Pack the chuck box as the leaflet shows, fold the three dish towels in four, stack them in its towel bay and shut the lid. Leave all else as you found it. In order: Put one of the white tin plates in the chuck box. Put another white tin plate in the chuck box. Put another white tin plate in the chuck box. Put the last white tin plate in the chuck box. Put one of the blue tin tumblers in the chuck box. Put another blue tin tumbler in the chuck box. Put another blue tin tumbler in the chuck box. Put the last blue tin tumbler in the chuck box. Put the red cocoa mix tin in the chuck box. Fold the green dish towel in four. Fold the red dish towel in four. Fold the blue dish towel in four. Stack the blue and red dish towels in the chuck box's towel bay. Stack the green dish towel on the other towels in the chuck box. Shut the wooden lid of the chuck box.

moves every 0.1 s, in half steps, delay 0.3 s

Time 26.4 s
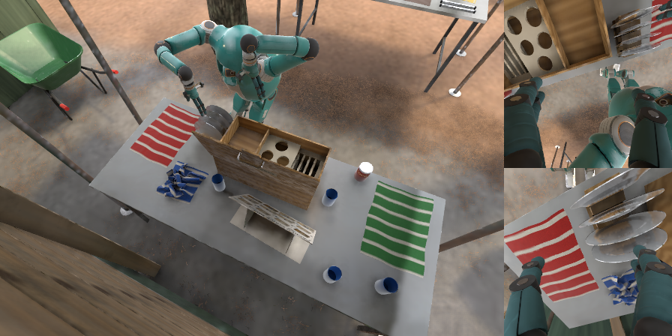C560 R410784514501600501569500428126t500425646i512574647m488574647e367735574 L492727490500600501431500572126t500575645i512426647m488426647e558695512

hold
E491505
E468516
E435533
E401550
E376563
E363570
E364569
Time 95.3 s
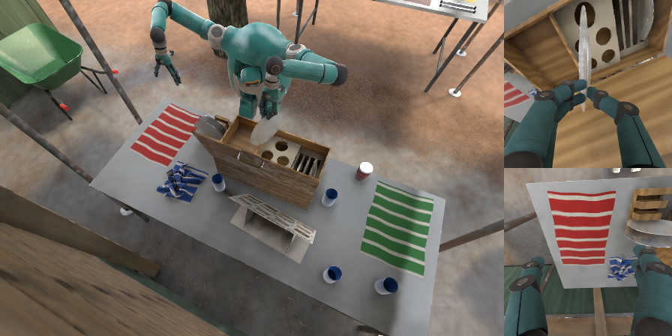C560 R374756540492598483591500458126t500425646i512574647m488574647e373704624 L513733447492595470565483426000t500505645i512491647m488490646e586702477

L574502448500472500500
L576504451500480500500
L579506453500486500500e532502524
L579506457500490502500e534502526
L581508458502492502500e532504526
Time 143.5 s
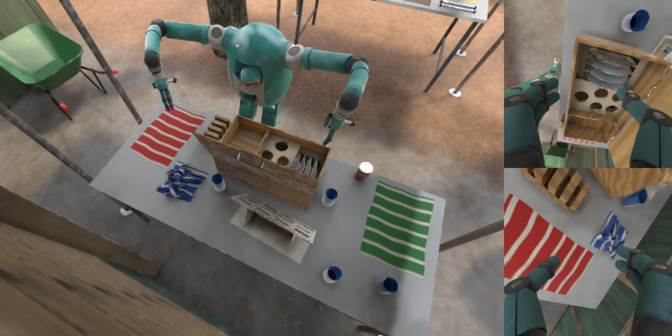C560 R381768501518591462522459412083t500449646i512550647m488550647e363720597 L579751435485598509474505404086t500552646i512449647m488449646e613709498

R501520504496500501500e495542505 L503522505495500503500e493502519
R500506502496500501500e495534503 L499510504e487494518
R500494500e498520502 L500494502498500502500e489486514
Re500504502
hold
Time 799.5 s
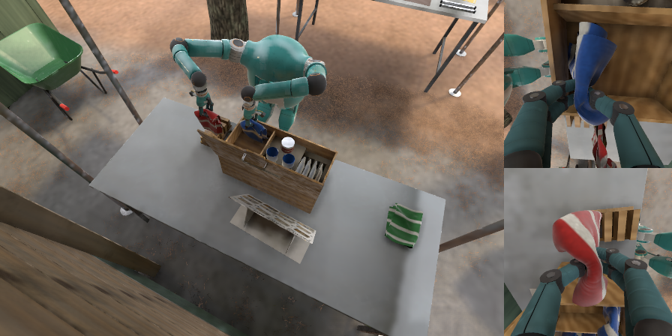C560 R429778492498600496546505589001t500498645i512515647m488518645e395723561 L490779473502600504454505412002t500500645i512480646m488482646e562704466

L481538465
L483538464498500501500
L482536462496500502500
L480534463495500503500
L480534461
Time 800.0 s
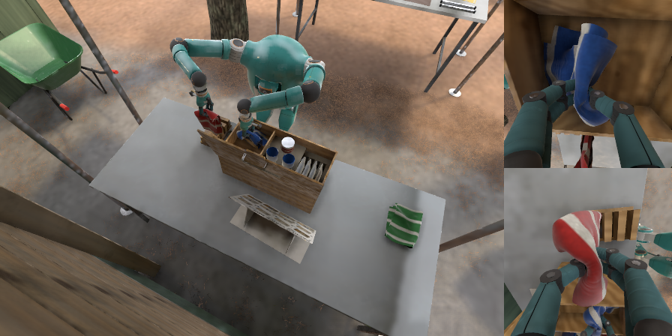C560 R429778492498600496546505589001t500498645i512515647m488518645e395723561 L485790464502600504454505412002t500500645i512480646m488482646e557712463

L480534463496500502500
L483532464495500503500
L490518478
L497506493
hold
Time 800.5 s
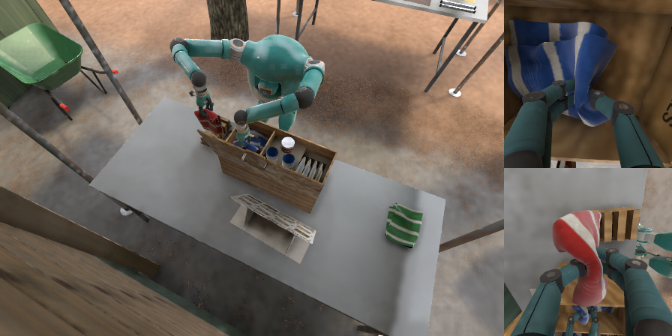C560 R429778492498600496546505589001t500498645i512515647m488518645e395723561 L480799453501600501453501412002t500500645i512480646m488482646e551720462

hold
hold
hold
L499500498t500487492m500512496
L498500496t500497496i500505498m500506498
L498500496t500518501i500495500m500494500
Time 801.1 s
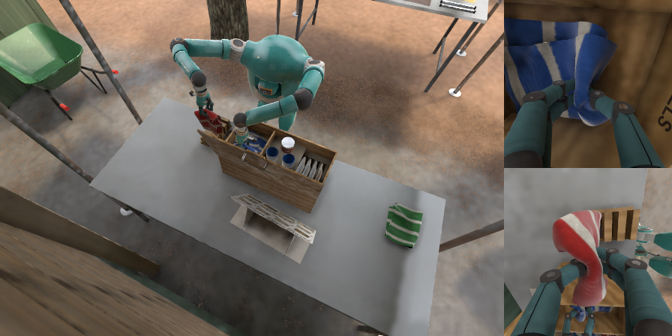C560 R429778492498600496546505589001t500498645i512515647m488518645e395723561 L479801451500600500453500412002t500500645i512480646m488482646e550722462

L498500496t500529501i500488501m500486500
L500500496t500528501i500485501m500484501
L500500496t500522500i500490501m500489501
L500498496t500511500
L498498496t500505500
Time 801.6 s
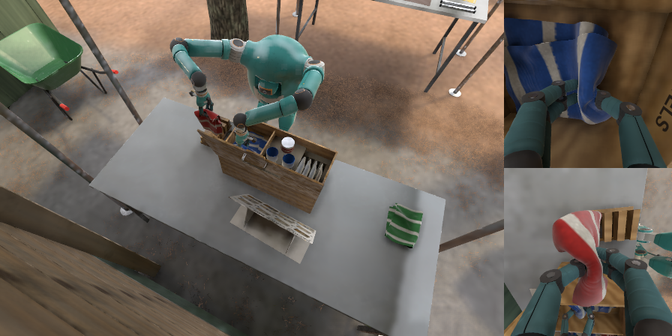C560 R429778492498600496546505589001t500498645i512515647m488518645e395723561 L479801450500600500453500412019t500513645i512477646m488478646e550722462

L497500495
L497498493
L498492490
L497486488
L497480488
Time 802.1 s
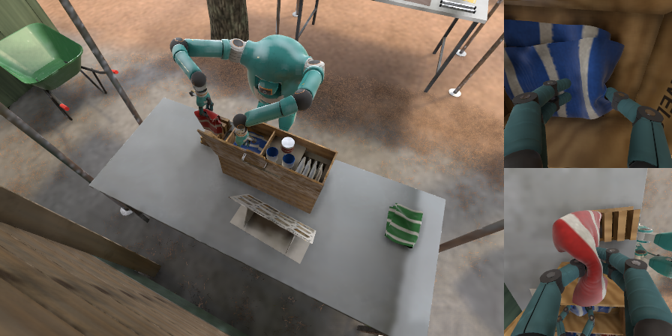C560 R429778492498600496546505589001t500498645i512515647m488518645e395723561 L479800449500600500453500412050t500534646i512467647m488467647e549723462

L498474490
L498468490
L498462492
L503450496e502470510
L509436500
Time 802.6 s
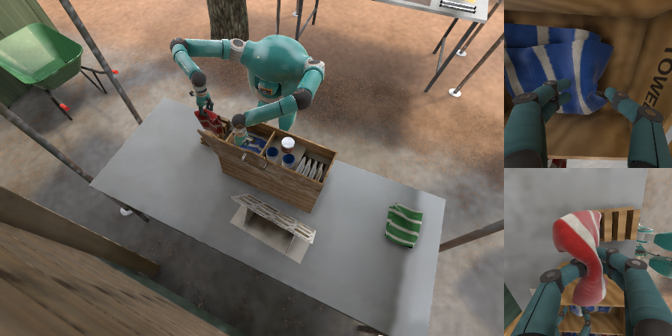C560 R429778492498600496546505589001t500498645i512515647m488518645e395723561 L478796447500600500453500412050t500534646i512467647m488467647e549722462

L516428506
L524430513
L531434519498500501500
L537436523496498502500
L540438523496498502500
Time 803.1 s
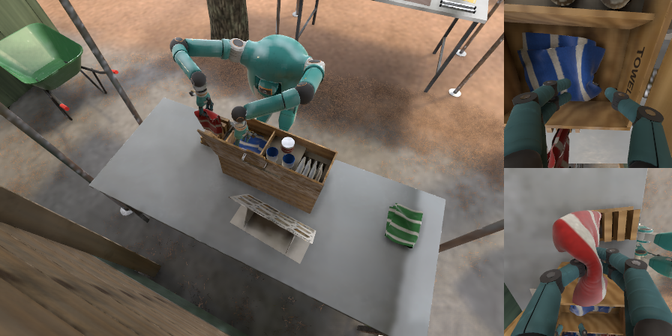C560 R429778492498600496546505589001t500498645i512515647m488518645e395723561 L479781446500600500453500412050t500534646i512467647m488467647e551714464

L537444523496500502500
L522466514
L509488505
hold
hold
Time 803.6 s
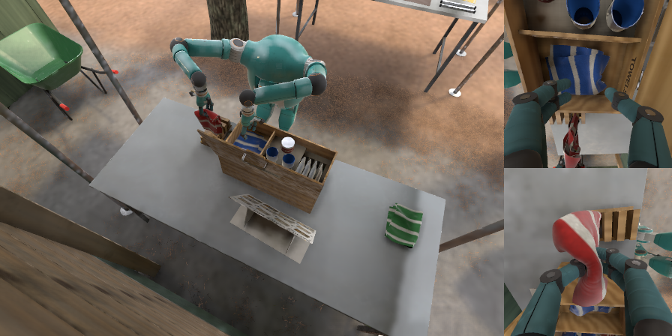C560 R429778492498600496546505589001t500498645i512515647m488518645e395723561 L489764452498600497454496411050t500534646i512467647m488467647e563704467

hold
hold
hold
hold
hold
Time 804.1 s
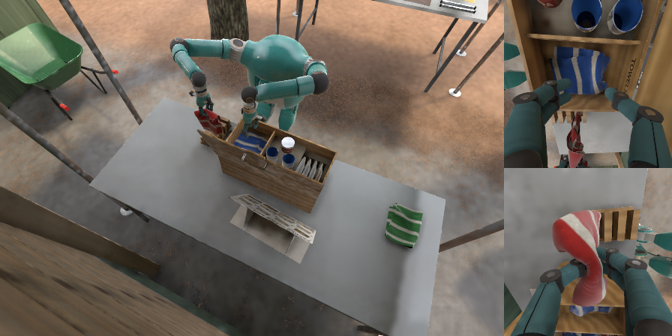C560 R429778492498600496546505589001t500498645i512515647m488518645e395723561 L490763453498600497454496411050t500534646i512467647m488467647e565703467

hold
hold
hold
hold
hold
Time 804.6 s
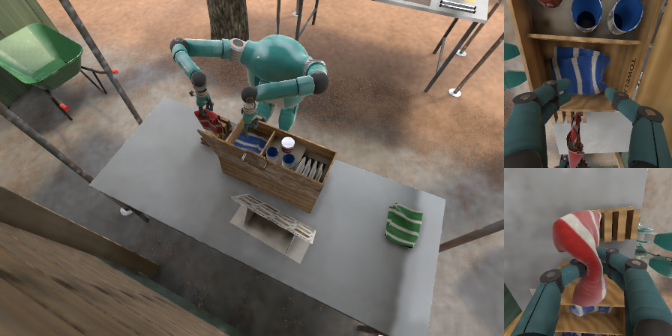C560 R429778492498600496546505589001t500498645i512515647m488518645e395723561 L490763453498600497454496411050t500534646i512467647m488467647e564703467

hold
hold
hold
hold
hold
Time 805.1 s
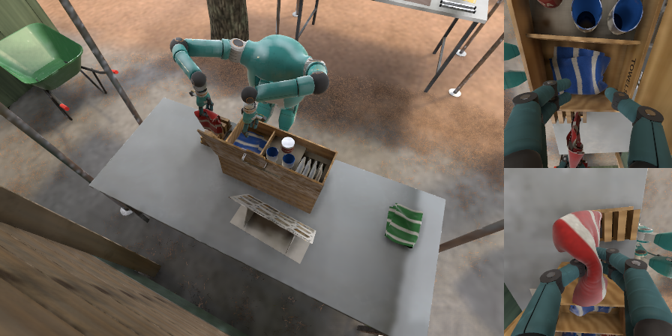C560 R429778492498600496546505589001t500498645i512515647m488518645e395723561 L490763453498600497454496411050t500534646i512467647m488467647e564703467

L492514497502500499500t500495500i500505500m500505500
L481528493
L478534490502500499500t500495500i500505500m500506500
L481534491502500499500t500495500i500505500m500506500
L481534491502500499500t500495500i500505500m500506500
L479534492502500499500t500495500i500505500m500506500
L479532492t500495500i500505500m500506500
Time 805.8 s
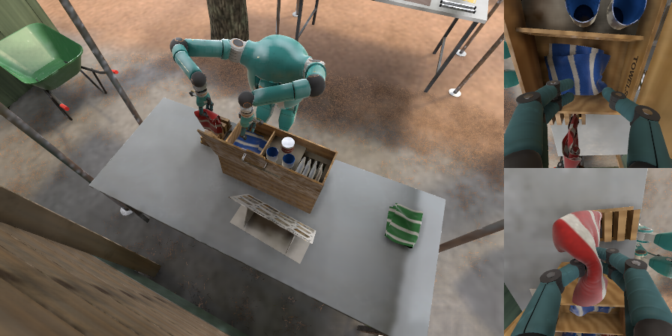C560 R429778492498600496546505589001t500498645i512515647m488518645e395723561 L486768451499600498454498411040t500530646i512472647m488472647e561706466

L481532491502500499500t500495500i500505500m500506500
L481534491t500495500i500505500m500506500
L481536491502500499500t500495500i500505500m500506500
L483542492t500495500i500505500m500506500
L485544492t500495500i500505500m500506500
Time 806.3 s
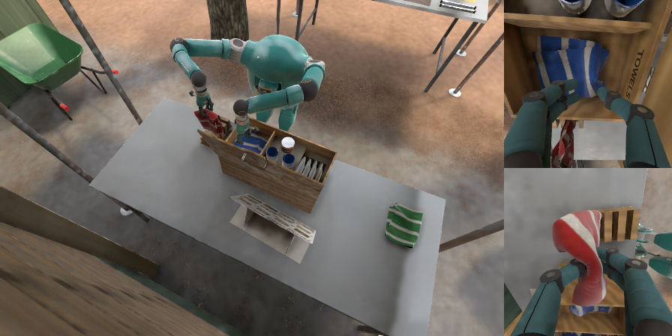C560 R429778492498600496546505589001t500498645i512515647m488518645e395723561 L481777449500600500454500411025t500522646i512479647m488481647e554711465

L488546492t500495500i500505500m500506500
L489546494t500495500i500505500m500506500e482518499
L492540497t500495500i500505500m500506500
L496532502t500495500i500505500m500506500
L503528507t500495500i500505500
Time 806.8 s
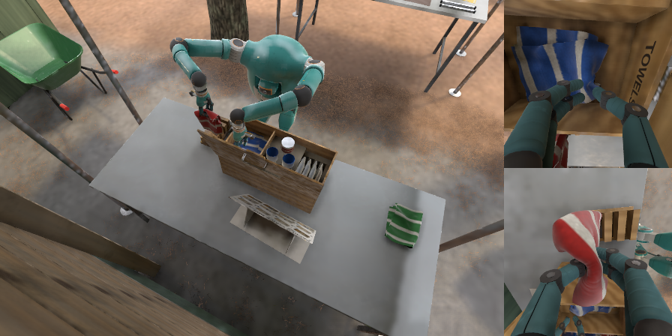C560 R429778492498600496546505589001t500498645i512515647m488518645e395723561 L477789447501600501454501411010t500515646i512486647m488489647e548718463

L506522513t500495500i500505500m500503499
L508518516t500495500i500505500m500505499
L508518518t500495500i500506500
L508518516t500495500i500506500m500504500
L508518516t500496499i500503499m500503499
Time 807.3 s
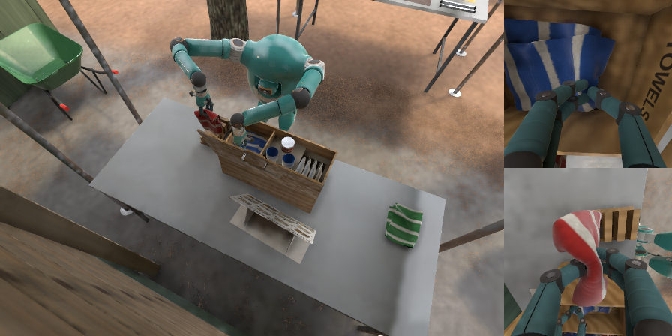C560 R429778492498600496546505589001t500498645i512515647m488518645e395723561 L477797448501600500454501411000t500507646i512493647m488496647e547721463

L506518513t500490495i500508496m500509496
L504518509t500483491i500512493m500514493
L503518505t500482490i500514493m500515493
L503518505
L503518505
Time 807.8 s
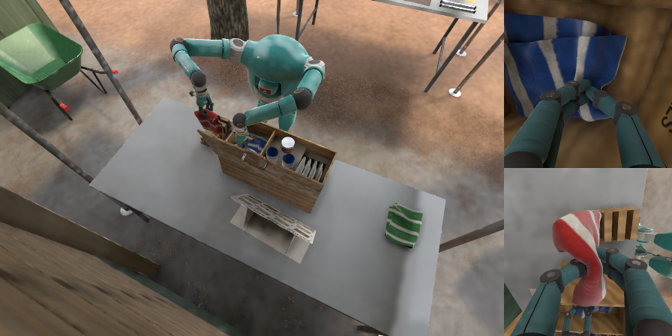C560 R429778492498600496546505589001t500498645i512515647m488518645e395723561 L479802452501600500454500411000t500504646i512497647m488498647e549722462

L504516503
L503512501i500511495
hold
hold
hold
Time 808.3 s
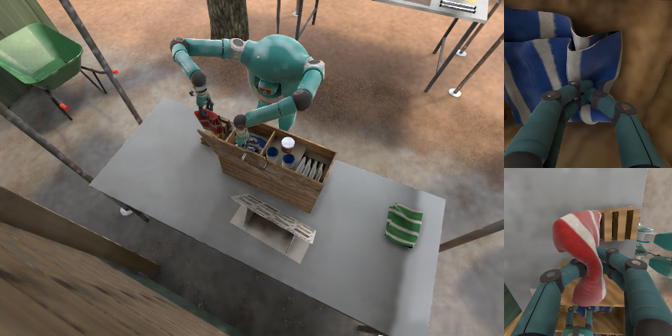C560 R429778493498600496546505589001t500498645i512515647m488518645e395723561 L479806453500600500454500411000t500503645i512499646m488500646e549723462

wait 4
L501504497
L498500492
L496500486
L494500483
L492500482
L492500482
L492502482
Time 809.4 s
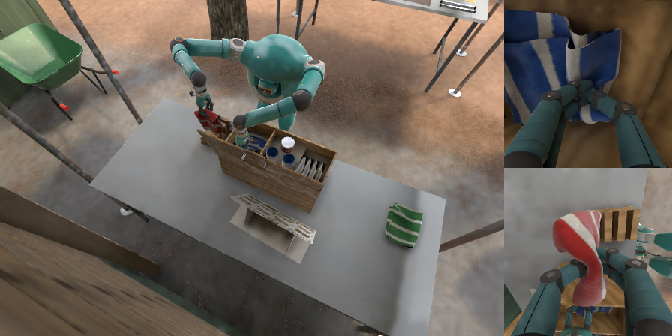C560 R429778492498600496546505589001t500498645i512515647m488518645e395723561 L479805452500600500454501411000t500502645i512499646m488500646e548724462

L492500482
L492496482
L492490484
L495482489
L499472494
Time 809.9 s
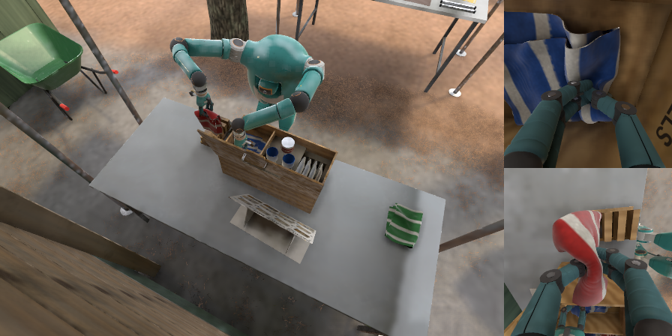C560 R429778492498600496546505589001t500498645i512515647m488518645e396723561 L477805447501600500454501411000t500502645i512499646m488500646e546726462

L505456497
L510442502
L511432506
L514428507
L518426509t500503500i500497500m500496500
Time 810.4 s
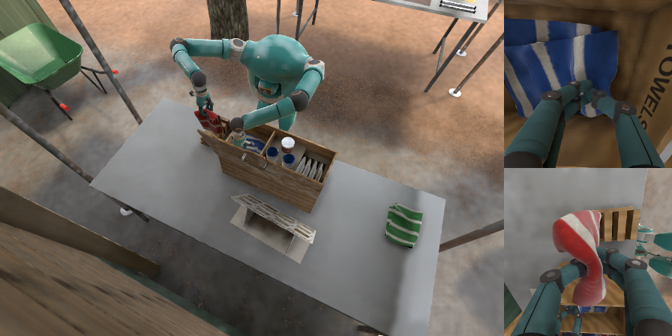C560 R429778492498600496546505589001t500498645i512515647m488518645e395723561 L476799445500600501454501411000t500502645i512499646m488500647e546724462

L523428511498500501500
L529432515i500498500e534454511
L534436517498500501500t500496499i500503499m500502499
L538436520496500502500t500497499i500502499m500501499
L535438519496500502500t500498500i500501500
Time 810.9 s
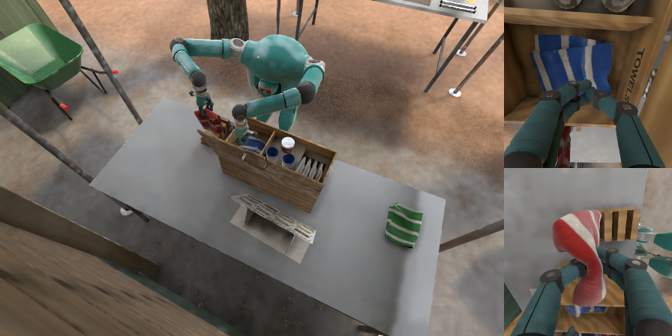C560 R429778492498600496546505589001t500498645i512515647m488518645e395723561 L480779447500600500454500411000t500504645i512497646m488498646e553713464

L523464511t500499500m500499500
Lt500500499
Lt500501500i500501500
hold
L500500500t500499500m500501500
